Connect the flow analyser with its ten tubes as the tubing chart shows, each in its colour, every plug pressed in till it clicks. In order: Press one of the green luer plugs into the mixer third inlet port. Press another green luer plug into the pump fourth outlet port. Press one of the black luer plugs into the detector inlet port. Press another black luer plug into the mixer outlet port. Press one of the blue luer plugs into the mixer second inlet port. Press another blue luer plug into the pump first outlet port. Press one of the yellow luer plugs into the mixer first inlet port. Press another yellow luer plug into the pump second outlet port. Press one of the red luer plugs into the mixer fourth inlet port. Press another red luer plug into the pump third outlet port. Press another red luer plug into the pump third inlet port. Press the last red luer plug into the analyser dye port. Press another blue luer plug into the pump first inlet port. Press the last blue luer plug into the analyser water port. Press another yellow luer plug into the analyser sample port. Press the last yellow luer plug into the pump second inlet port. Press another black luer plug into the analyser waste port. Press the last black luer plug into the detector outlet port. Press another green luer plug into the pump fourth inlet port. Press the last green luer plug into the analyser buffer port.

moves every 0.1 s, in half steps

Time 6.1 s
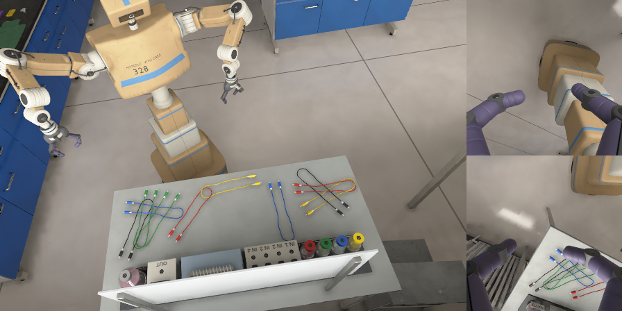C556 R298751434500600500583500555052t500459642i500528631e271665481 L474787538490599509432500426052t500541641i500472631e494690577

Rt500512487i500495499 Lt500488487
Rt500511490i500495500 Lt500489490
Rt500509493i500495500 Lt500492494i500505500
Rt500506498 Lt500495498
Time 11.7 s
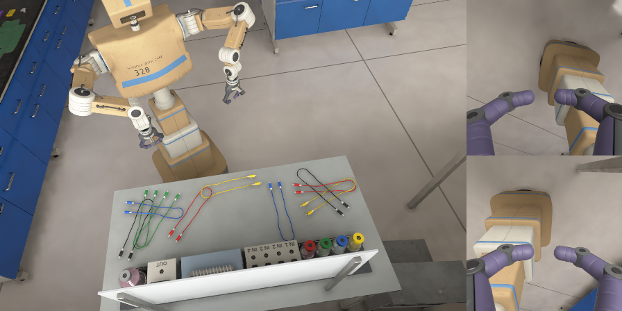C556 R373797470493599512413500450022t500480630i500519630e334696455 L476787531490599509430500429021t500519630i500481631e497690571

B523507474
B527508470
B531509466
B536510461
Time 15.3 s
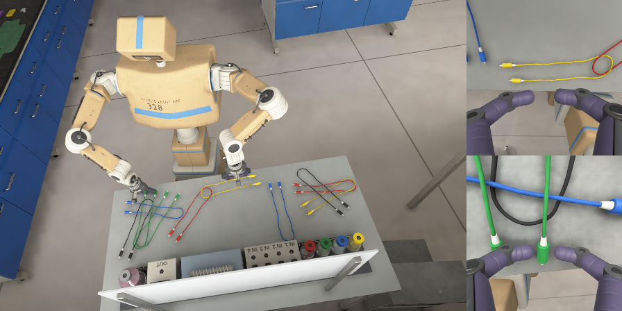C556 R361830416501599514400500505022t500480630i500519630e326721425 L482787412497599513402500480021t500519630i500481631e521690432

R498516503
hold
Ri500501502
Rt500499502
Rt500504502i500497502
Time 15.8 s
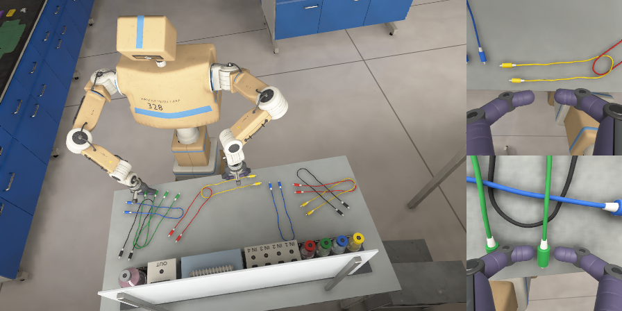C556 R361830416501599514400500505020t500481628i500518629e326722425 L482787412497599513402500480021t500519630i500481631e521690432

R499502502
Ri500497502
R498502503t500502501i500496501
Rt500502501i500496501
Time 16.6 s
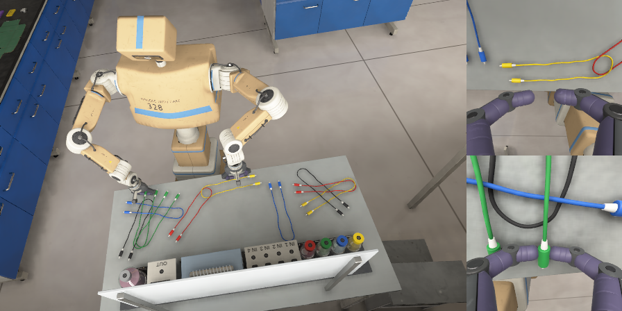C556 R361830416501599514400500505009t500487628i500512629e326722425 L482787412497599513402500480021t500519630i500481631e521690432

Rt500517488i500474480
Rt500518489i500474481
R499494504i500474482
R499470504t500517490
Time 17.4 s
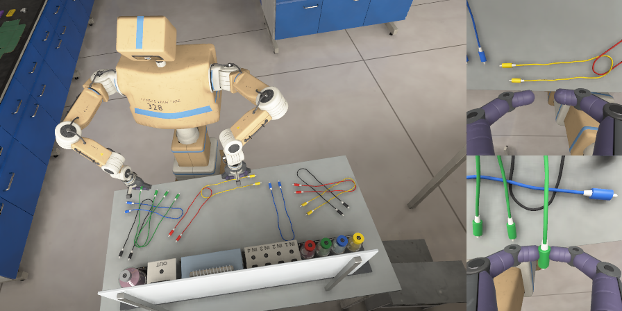C556 R361813416504599515401503510007t500488628i500511629e320710426 L482787412497599513402500480021t500519630i500481631e521690432

R505368494506526489500t500515491i500476484
R506370492504532488500t500516489i500474480
R507368491501538486500t500517488i500473479
R509370489501544483500e452442538
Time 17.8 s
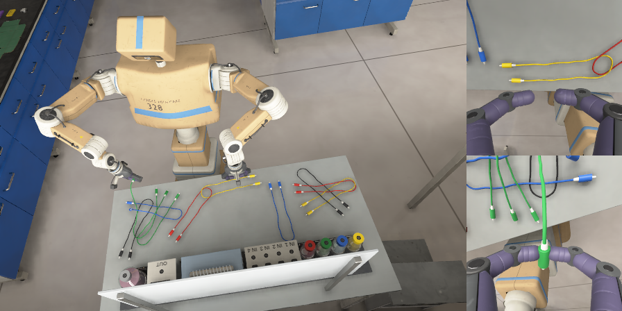C556 R363785414517598514406511533006t500488628i500511629e309695432 L482787412497599513402500480021t500519630i500481631e521690432

R510370487501548480500e454448542
R511370486502548476500e454458545
R511370486503548474500
R512372484503548474500
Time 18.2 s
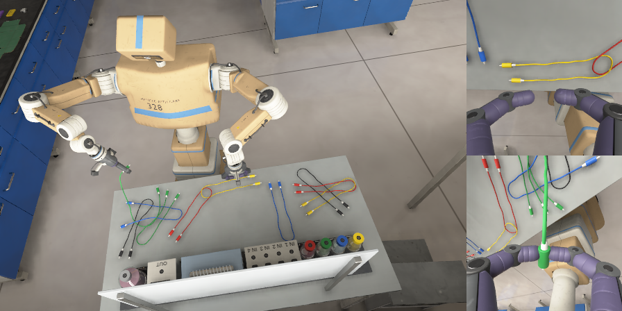C556 R365757410536593504427525563006t500488628i500511629e298685442 L482787412497599513402500480021t500519630i500481631e521690432

R514372483501548473500
R517372482501546470500
R517374482502544468500
R517374482502542468500
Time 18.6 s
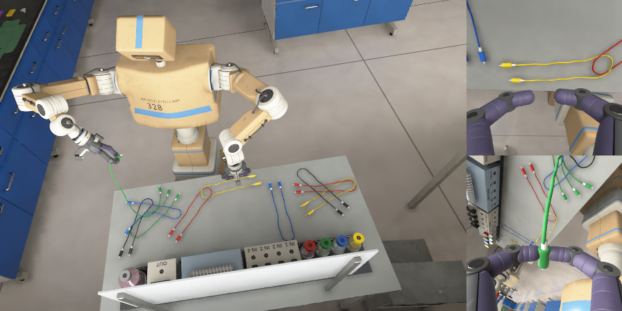C556 R369729405554583489461537584006t500488628i500511629e291681451 L482787412497599513402500480021t500519630i500481631e521690432

R518374481502540468500e493478525
R517372482503538467500
R516374487501534467500
R513370490499530466500
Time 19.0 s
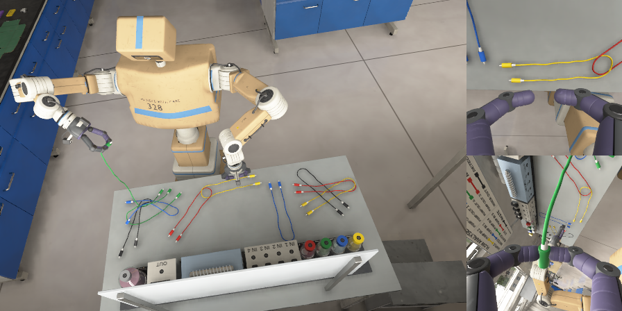C556 R373701401567569472496541591006t500488628i500511629e289676456 L482787412497599513402500480021t500519630i500481631e521690432

R509374492499526466500
R507376495499524466500
R507380498497520469500
R506398499494514475500
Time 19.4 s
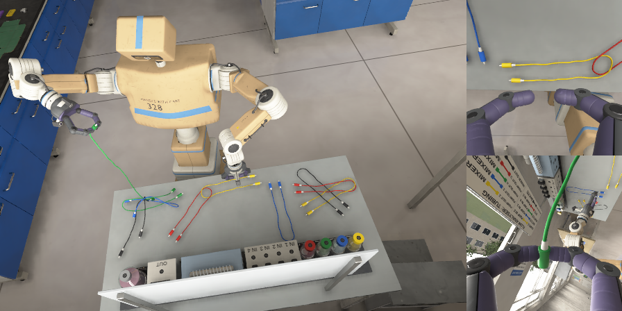C556 R375674398576551459522539589006t500488628i500511629e290673458 L482787412497599513402500480021t500519630i500481631e521690432

R504426501495508481500e502488507
R502492501496504489500e486514504
R499550502e474540500
R499576502e470550499
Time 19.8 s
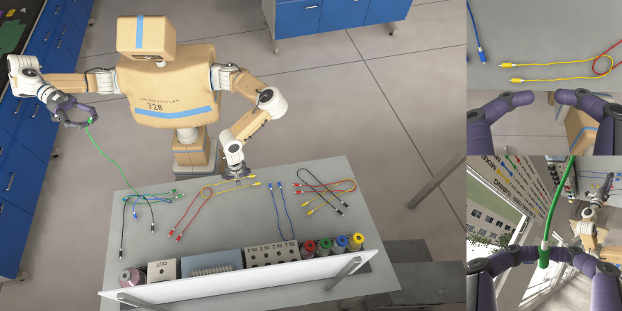C556 R375671398578543455529539587006t500488628i500511629e288675460 L482787412497599513402500480021t500519630i500481631e521690432

R500576503
R501546506t500515491i500475482
hold
Rt500513492i500478485
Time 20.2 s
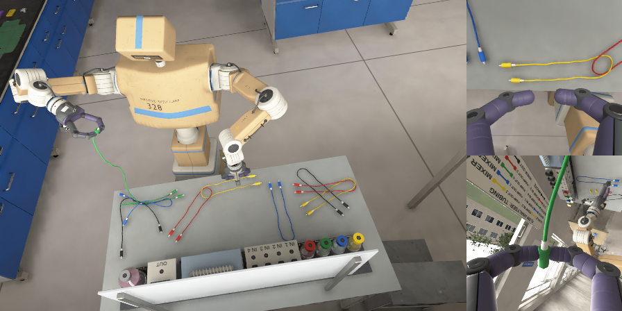C556 R375682398578543455529539587006t500488628i500511629e284681460 L482787412497599513402500480021t500519630i500481631e521690432

Rt500510495i500483490
Rt500507497i500487493
hold
R502498501
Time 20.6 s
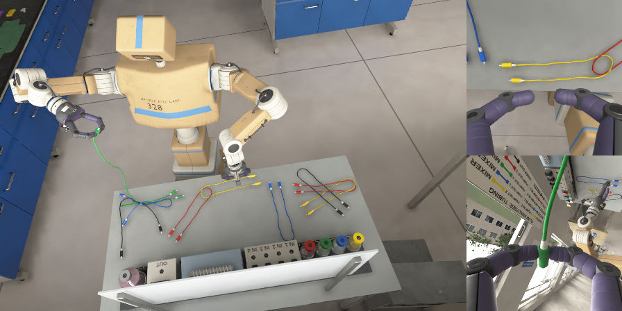C556 R375682398578543455529539587007t500487629i500511629e284681460 L482787412497599513402500480021t500519630i500481631e521690432

hold
hold
hold
hold
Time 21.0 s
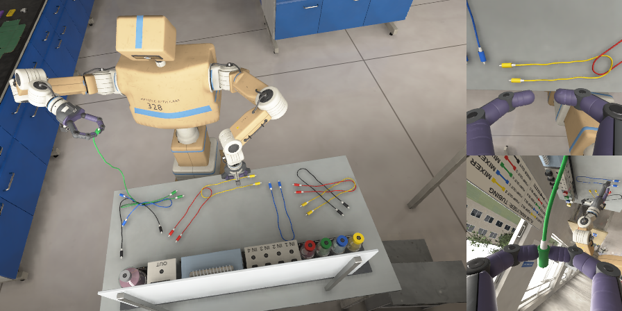C556 R375682398578543455529539587007t500487629i500511629e284681460 L482787412497599513402500480021t500519630i500481631e521690432

hold
hold
hold
B502503505
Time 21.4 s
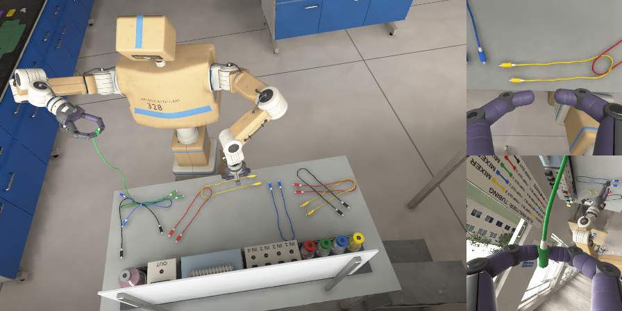C556 R375682398578543455529539587007t500487629i500511629e284681460 L482787412497599513402500480021t500519630i500481631e521690432

B506509515
B510517527
B514525540
B518532552
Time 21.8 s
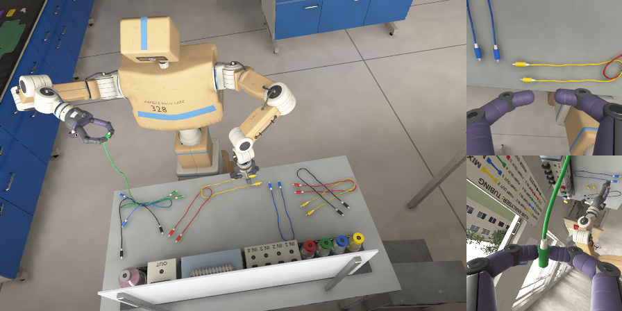C556 R389682391582543461522539589007t500487629i500511629e295681445 L495787413496599513404500472021t500519630i500481631e533690436

B520538560
B523543568
B524545573
B525548577
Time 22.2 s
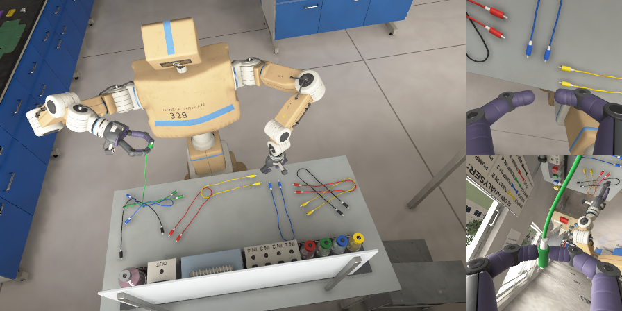C556 R429682379588543478504539592007t500487629i500511629e325681414 L528787422494599512411500454021t500519630i500481631e561690452

B525548576
B525547574
Rt500510493i500485490 B523545571
Rt500511493i500484490 B522542566
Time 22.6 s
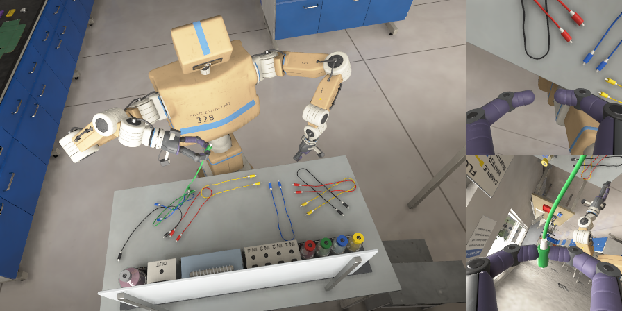C556 R476682376590543498483539591007t500487629i500511629e366681387 L563787439491599510424500435021t500519630i500481631e587690476

Rt500508495i500487493 B519536557
B516529548
Rt500510494i500485491 B512522536
Rt500512492i500481487 B508514522
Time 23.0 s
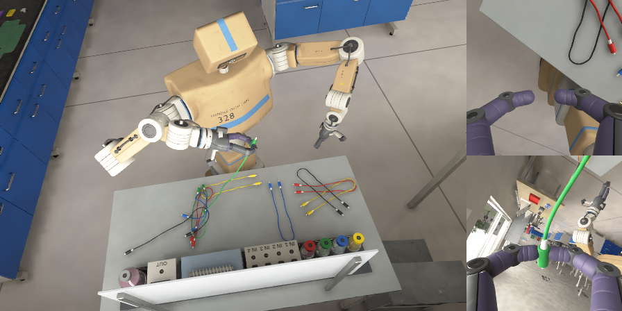C556 R507682380589543511470539587007t500487629i500511630e395681374 L583787455489599508434499425021t500519630i500481631e602689494

Rt500514491i500479485 B504506510
hold
Rt500510494i500484490
Rt500507496i500487493
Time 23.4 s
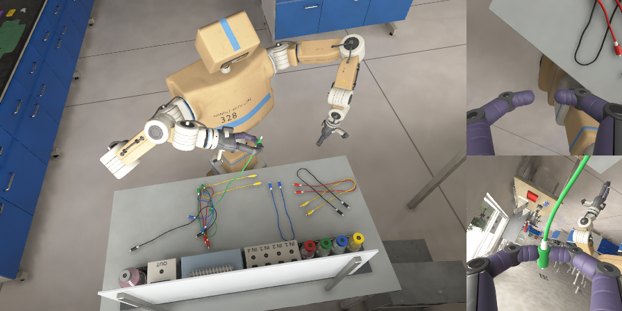C556 R509681380589543513469539586007t500488629i500511629e399681372 L584787457490599509435500424021t500519630i500481631e603689497

hold
hold
hold
hold
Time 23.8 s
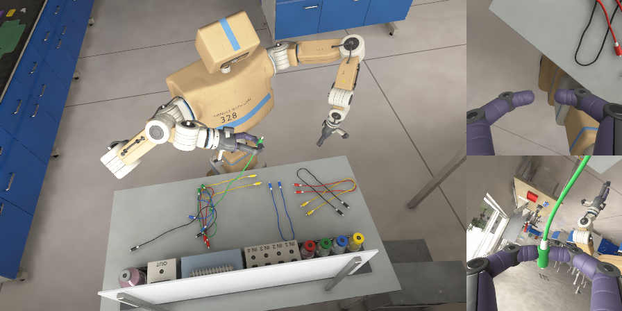C556 R510682380589543513469539587007t500487629i500511629e399681372 L585787457489599509435500424021t500519630i500481631e603690496

hold
hold
R492496529498494503500
R485498557498488506500
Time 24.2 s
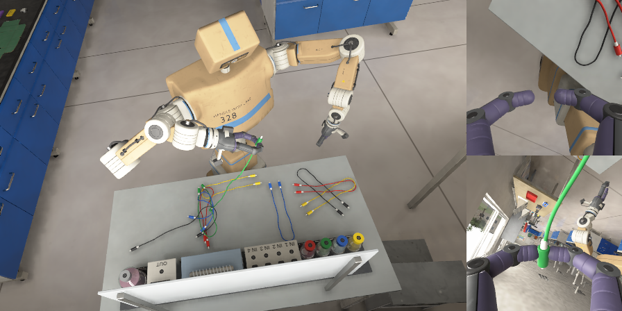C556 R509681382589544514467539586007t500487629i500511629e399681373 L585787456489599509435500424021t500519630i500481631e603690496

R475504580496484512500
R464514587496484517500t500510494i500484490
R463530560504492521500t500512492i500482488
R463546521511502524500t500514491i500479486
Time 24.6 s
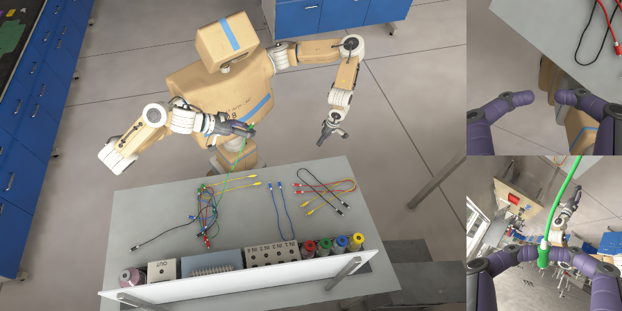C556 R502685398582553521455536582007t500487629i500511629e398678374 L585787457489599508435500424021t500519630i500481631e603690496

R459560493519514531500t500516490i500476483
R455568477527524534500t500517488i500474480
R449572467535532536500t500518487i500473479
R446576465543538539500e482518501
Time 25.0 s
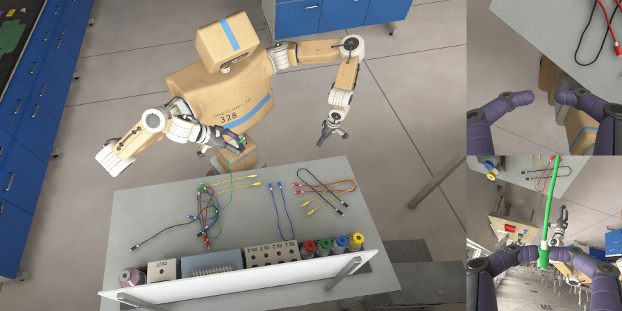C556 R492701393571567521465508593006t500488628i500511629e394682374 L585787456489599509435500424021t500519630i500481631e603690496

R449572467548540539500e487516500
R455568469551540538500
R461568472551540538500
R466568473548540539500e503514492
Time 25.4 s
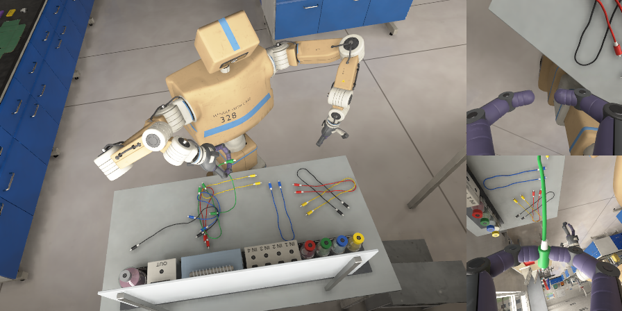C556 R482717386558576529498466594006t500488628i500511629e392687373 L585787456489599509435500424021t500519630i500481631e603690496

R464572474546544539500e501512496
R463572476543546539500t500515490i500475482e498506499
R460582473539550541500i500476482e501506498
R458588472532552543500t500512493i500480487e502506497
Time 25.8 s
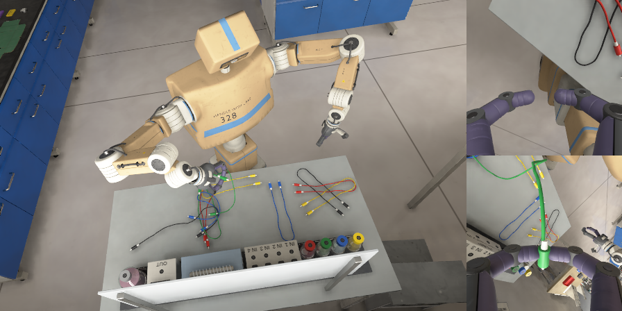C556 R474734379546580538541443571006t500488628i500511629e391689373 L585787456489599509435500424021t500519630i500481631e603690496

R454598474519552546500t500514491i500478484e505510494
R452606474509554546500t500516490i500475482e504510495
R453612475498552542500t500518488i500473479e504516495
R457614481489548540500e507522491
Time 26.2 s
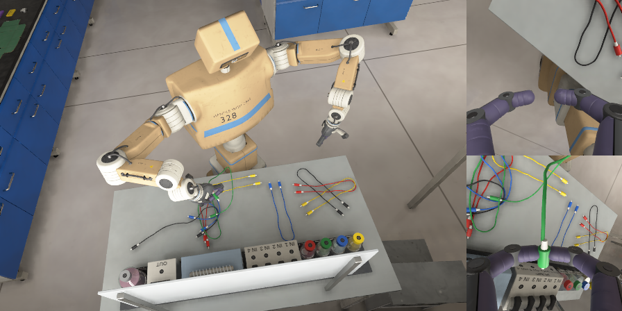C556 R464758373532590531581457541006t500488629i500511629e390692373 L585787456489599509435500424021t500519630i500481631e603690496

R458614485481542536500e516526487
R461616484477536533500t500517488e525524484
R463616486471528530500
R465610483469520526500
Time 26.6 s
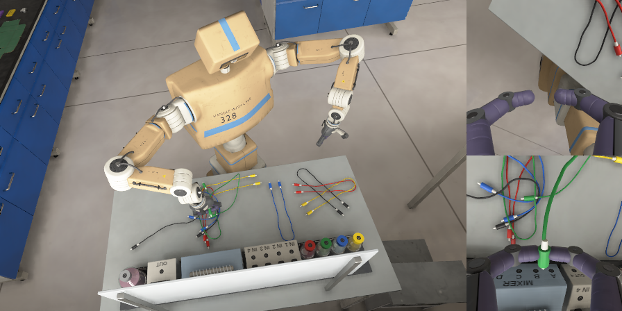C556 R454784368513599510597485520006t500488628i500511629e395698369 L585787456490599509435500424021t500519630i500481631e603690496

R473600479468514521500
R486586473470510512500
R493578464478506505500
R499570453485502503500
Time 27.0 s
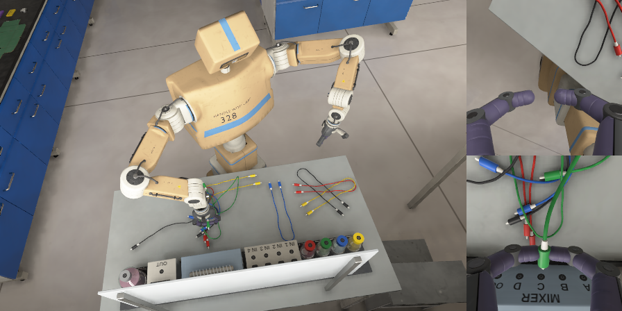C556 R450805361502599490599499513006t500488628i500511629e403707366 L585787456490599509435500424021t500519630i500481631e603690496

R505562443490500500500
R507556437
R506546441
R509534451
